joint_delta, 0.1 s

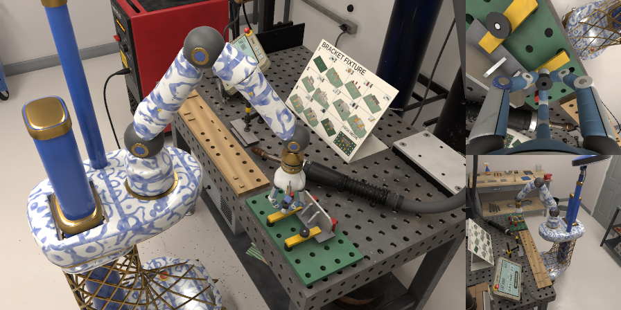R joints 33 26 -6 115 4 40 -154, 384 -254 89, 0 1 -100, -38 93 1, 23, tips 0 -17 146, 17 10 146, -18 10 146. Torso joints 570. Base. Camera -161 -922 1031, 36 66 -66, 88 -47 0

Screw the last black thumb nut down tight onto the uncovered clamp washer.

R501507501499501493500485t500511495i486493493m516491492
